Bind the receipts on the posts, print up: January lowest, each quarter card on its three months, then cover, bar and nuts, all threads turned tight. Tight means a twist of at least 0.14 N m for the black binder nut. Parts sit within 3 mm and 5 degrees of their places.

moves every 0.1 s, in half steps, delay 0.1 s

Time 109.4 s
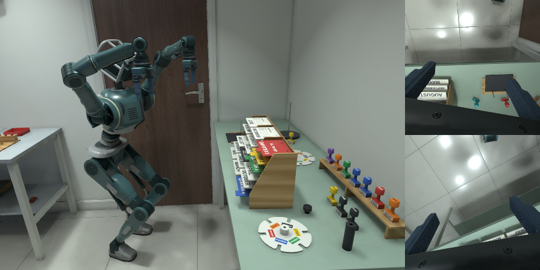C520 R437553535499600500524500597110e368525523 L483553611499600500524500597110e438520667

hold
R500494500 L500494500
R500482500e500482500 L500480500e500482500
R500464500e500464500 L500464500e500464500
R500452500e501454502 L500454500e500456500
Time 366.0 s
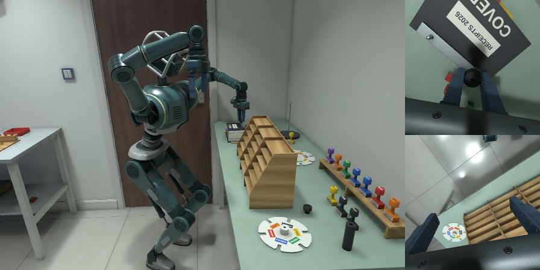C520 R497546501499600500533500594110e426518497 L558622659499600500455500590026e513552718

L500500500500512500500
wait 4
L500502500
hold
hold
L500502500500546500500
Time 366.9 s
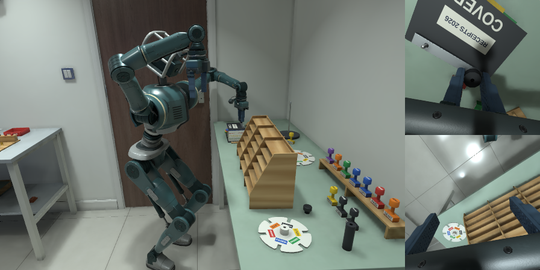C520 R497546501499600500533500594110e426518497 L558622659499600500465500594025e513552718

L500502500500588500500
L500502500500606500500
L500502500500600500500
L500502500500564500500e500510504
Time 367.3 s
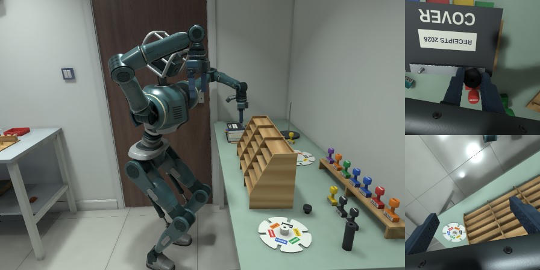C520 R497546501499600500533500594110e426518497 L558622659499600500524500597025e513553718

hold
hold
hold
L500500500500502500510
L500500500500502500509
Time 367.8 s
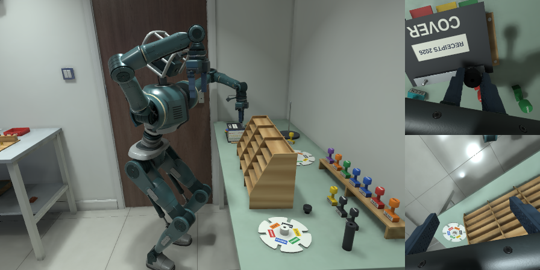C520 R497546501499600500533500594110e426518496 L558622659499600500541500591025e513554718

hold
hold
L500492500
L500476500
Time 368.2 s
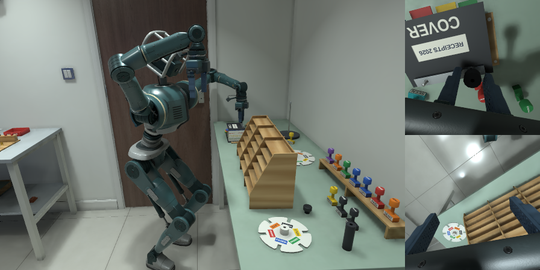C520 R497546501499600500533500594110e426518496 L558622659499600500542500591034e513554718

L505464506500494500500
L517462516500484500503
L535470533500466500500
L558486555500444500500
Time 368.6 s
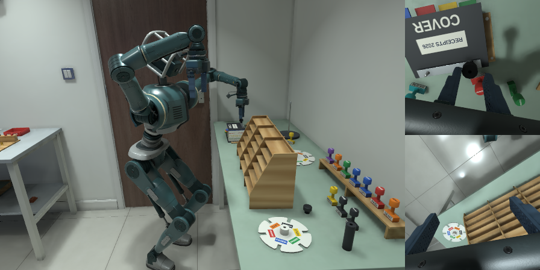C520 R496546501499600500533500594110e426518496 L559616661500600500537500593034e512553719

L573498570500428500500
L577502579500420500500
L575500583500416500500
L568500588500414500500e515502490
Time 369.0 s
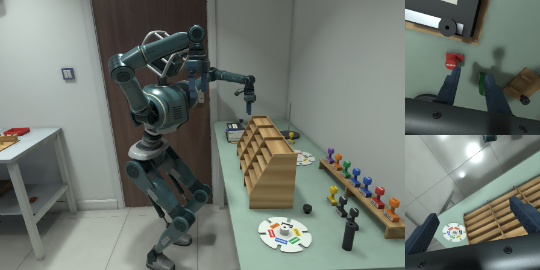C520 R497546501499600500533500594110e426518496 L574614674499600500489500599037e513552718

L560502595500414500500
L553502601500414500500
L545502605502416499500
L538504604502416499500
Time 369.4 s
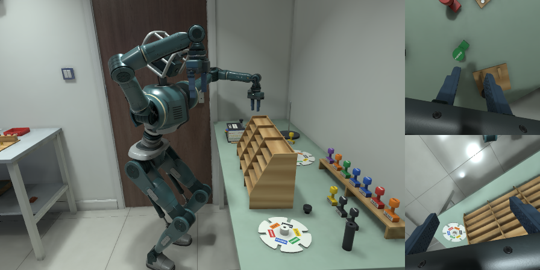C520 R497546501499600500533500594110e426518497 L587614694499600499431500573037e516552715

L532518601500416500500
L526538590500416500500
L519560571502424499500
L511578544502438499500
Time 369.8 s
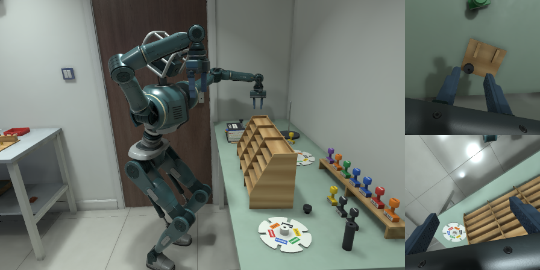C520 R497546501499600500533500594110e426518497 L595618715499600499402499518037e521554712

L507574521500458500500
L504556507500478500500
L503534501
L500514500
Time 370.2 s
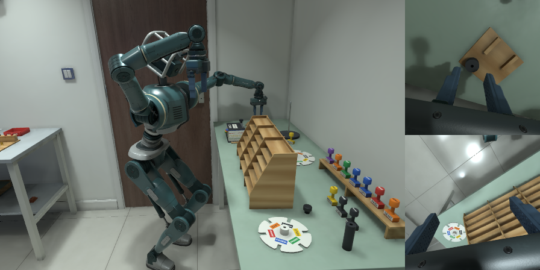C520 R497546501499600500533500594110e426518497 L597634721499600500401499484037e526560710

hold
hold
L499504498500506500500
L499506498500512500500
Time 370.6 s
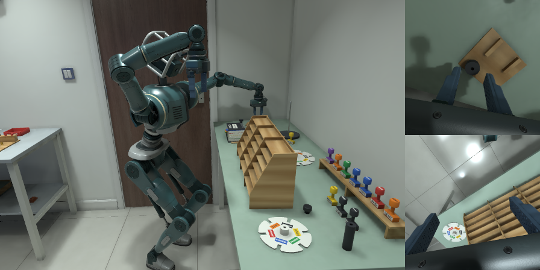C520 R497546501499600500533500594110e426518497 L597635721499600500401499484037e526560710

L500510500500522500500
L502514499500528500500
L502520499500528500500
L502522499500522500500
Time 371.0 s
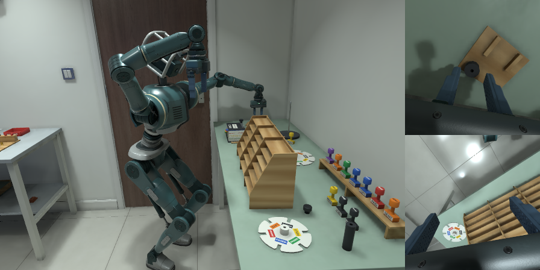C520 R497546501499600500533500594110e426518497 L597637721499600500400499499037e526561710

L500526500500512500500
L500528500e505504493
L500518500e503500494
L500506500e500496496
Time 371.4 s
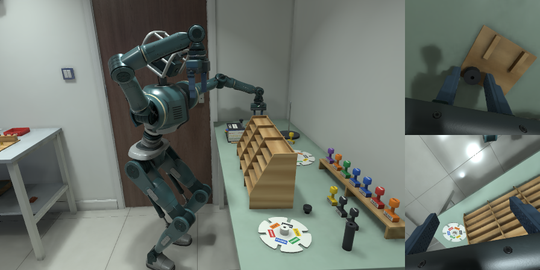C520 R497546501499600500533500594110e426518497 L597642721499600500400499509037e527563709

hold
L500500500500500500463
hold
hold
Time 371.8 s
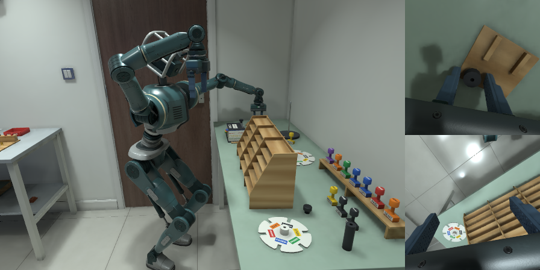C520 R497546501499600500533500594110e426518497 L597643721499600500400499509037e528562708

hold
hold
hold
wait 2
L500484500
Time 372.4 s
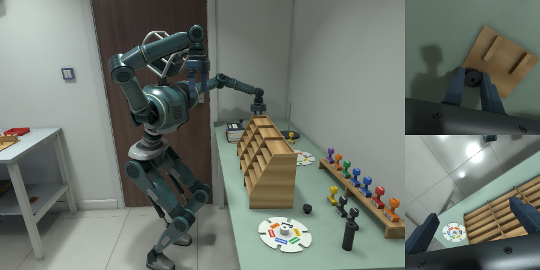C520 R497546501499600500533500594110e426518497 L597643721499600500400499509024e528562708

L500464500
L498436496500496500500
L496412493500488500500
L493398486500468500500
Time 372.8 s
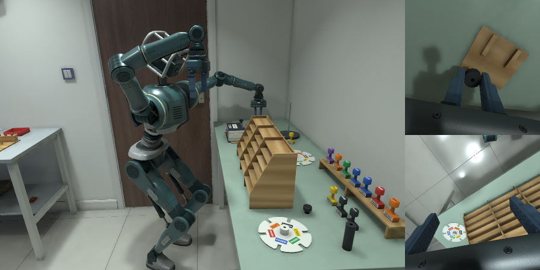C520 R497546501499600500533500594110e426518497 L597630720500600500400500505024e525557710

L487396475500448500500
L482402460500426500500
L477412447498408501500
L469426432499398503500
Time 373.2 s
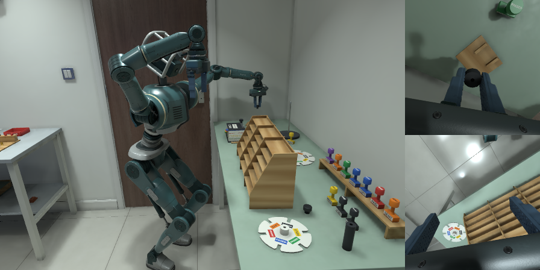C520 R497546501499600500533500594110e426518497 L594611714500600500407500463024e520548711

L464440422499396503500e467452497
L459458413500396500500
L458472407498394501500
L458484402498392501500
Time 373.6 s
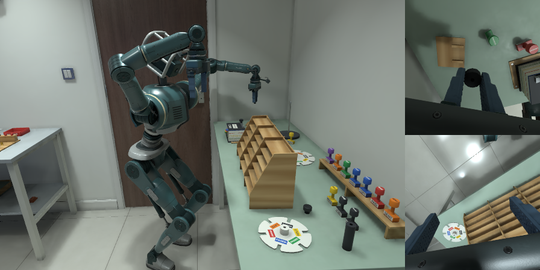C520 R497546501499600500533500594110e426518497 L584599694500600500468500405024e511534709

L457492400498392501500
L455496400497392499500
L455498400497392499500
L457500403498396501500
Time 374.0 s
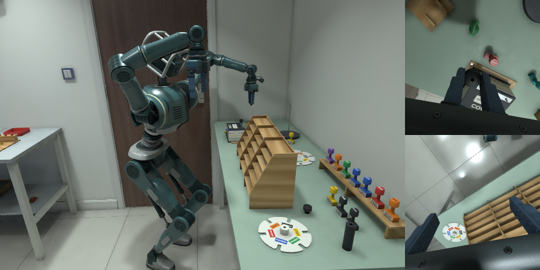C520 R497546501499600500533500594110e426518497 L575598676500600500536500407024e508525703

L458502407498400501500e495466460
L459502408498400501500e502492486
L460502410498402501500e509502495
L462514414498404501500e519506493
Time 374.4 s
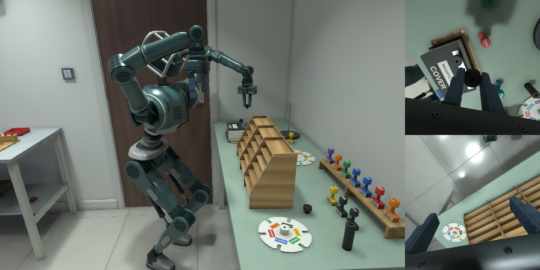C520 R497546501499600500533500594110e426518497 L566599656500600500590500456024e506517694

L465534419497408499500e530512489
L474556437497420499500e537520490
L483572459498440501500e544530493
L492570480498462501500e542536503
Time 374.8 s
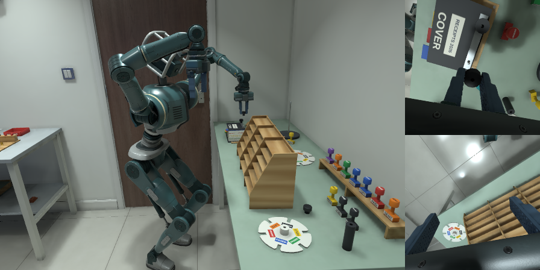C520 R496546501499600500533500594110e426518497 L559607641500600501599500516024e512519691

L498554492498482501500e532534510
L500532500e520524512
L501514502e508512507
Le501502502
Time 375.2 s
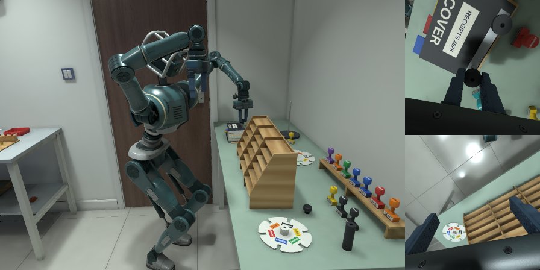C520 R497546501499600500533500594110e426518497 L558617639499600500596501528024e519525692

hold
hold
L500504500
L498508501
L498510501
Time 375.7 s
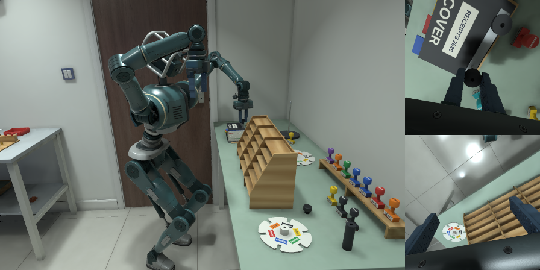C520 R497546501499600500533500594110e426518497 L558618639499600500596501528024e519526692

L501508502
L500508500
L500506500
L500504500
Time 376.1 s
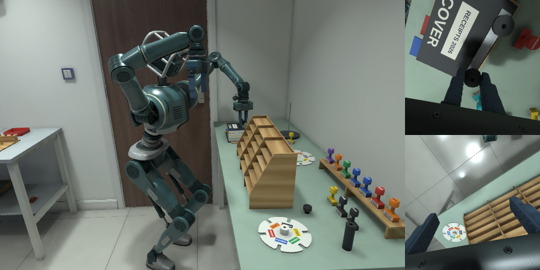C520 R497546501499600500533500594110e426518497 L558620639499600500596501528024e520526692

hold
hold
hold
L500502500
L500504500
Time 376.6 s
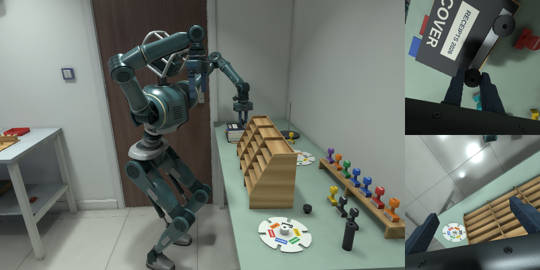C520 R497546501499600500533500594110e426518497 L558620639499600500596501528024e520526692

L500506500
L500506500500506500500
L500504500501544497500
L499502498501586497500e508526523
